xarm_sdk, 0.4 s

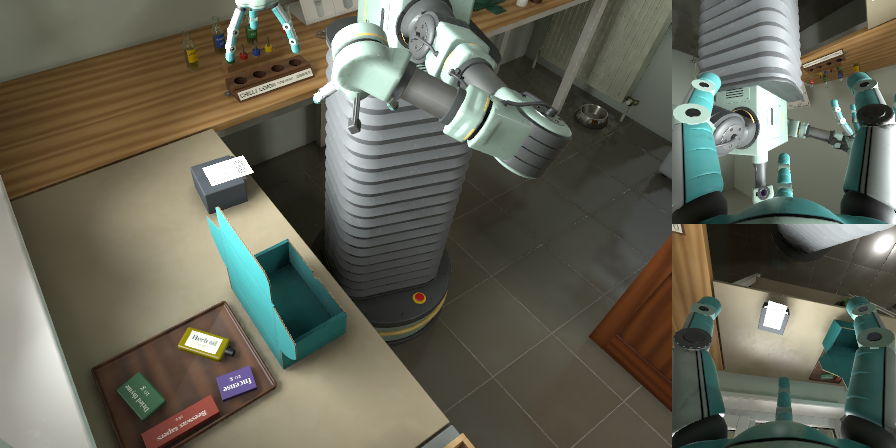R 382 34 413, 0 0 -100, 0 100 0, 142, tips 0 -82 147, 71 41 147, -71 41 147. L 238 293 458, -24 -73 -64, 93 0 -36, 142, tips 0 82 147, 71 -41 147, -71 -41 147. Base. Camera 510 1076 989, -19 -63 -75, -96 27 2
right.set_servo_cartesian([381.9, 34.4, 412.5, -179.9, -0.1, 180.0])
right.set_gripper_position(850)
right.move_thumb(0.0, -81.8, 146.7)
right.move_index(70.7, 40.8, 146.7)
right.move_middle(-70.7, 40.8, 146.7)
left.set_servo_cartesian([237.7, 293.3, 457.6, -151.0, 43.0, 111.0])
left.set_gripper_position(850)
left.move_thumb(0.0, 82.0, 146.6)
left.move_index(71.1, -41.0, 146.5)
left.move_middle(-71.1, -41.0, 146.5)
base.move(0.0, 0.0, 0.0)

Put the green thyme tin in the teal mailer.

right.set_servo_cartesian([381.8, 34.6, 412.4, -180.0, -0.1, 180.0])
left.set_servo_cartesian([263.8, 324.7, 435.7, -171.8, 24.0, 96.7])
